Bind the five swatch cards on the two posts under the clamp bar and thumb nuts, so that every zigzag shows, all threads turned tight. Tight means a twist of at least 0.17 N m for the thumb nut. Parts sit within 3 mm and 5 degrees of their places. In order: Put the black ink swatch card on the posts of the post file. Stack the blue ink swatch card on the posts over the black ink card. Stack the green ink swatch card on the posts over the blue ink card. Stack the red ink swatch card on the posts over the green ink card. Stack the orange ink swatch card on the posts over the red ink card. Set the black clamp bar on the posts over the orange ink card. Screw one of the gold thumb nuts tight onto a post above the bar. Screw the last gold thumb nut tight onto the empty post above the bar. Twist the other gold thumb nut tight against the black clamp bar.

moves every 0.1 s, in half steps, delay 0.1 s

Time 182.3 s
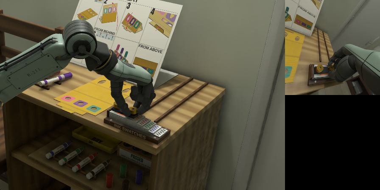C526 R504620484514599507589484543016t514537648i532572650m506572650r487552567e395607452

R500498500500478500500t501500499m500501499
R501498498500468500500t501496500i500505500m500505500r500500501
R501498498500464500500t503493501i499509500m501511500r500498506
R501498498500464500500t504493502i499508501m501511501r500497508
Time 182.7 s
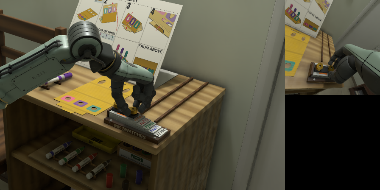C526 R504619484513599509579484559022t515534647i532575649m506575649r487552568e398606452

R501500498500464500500t503497501m501505500r500497508
R501498498500464500500t502500501r500499506
R501500498500464500500m501499500r500500504
R503500499499462502500t501501500r500500503
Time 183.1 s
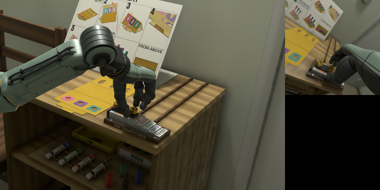C526 R504619484511599512560484578033t518530649i531582650m507582649r487548577e406605451

R503500499501464503500
R500500500502464501500
R500500500500464500500
R501498498500464500500
